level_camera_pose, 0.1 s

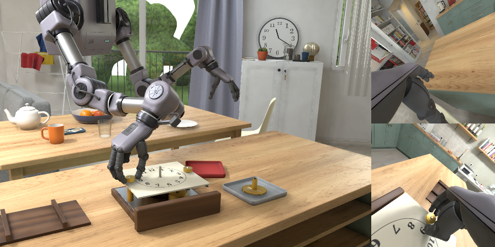R -135 358 899, 0 100 0, -82 0 -58, 28, tips 15 25 124, 22 68 125, 5 68 125, -11 40 66, -27 38 59. L 178 276 1680, 0 100 0, -95 0 30, 96, tips 15 12 123, 26 -105 124, 5 -106 125, -16 -106 122, -40 -102 103. Base. Camera 1301, 1 23 97, 100 -2 0
R466589475500600500418500442028t500500500i500500500m500500500r500500500l500500500 L545569670500600500405500530096t500500500i500500500m500500500r500500500l500500500 B500500500

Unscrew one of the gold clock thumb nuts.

R466589475500600500419500441022t500504500i500496500m500496500
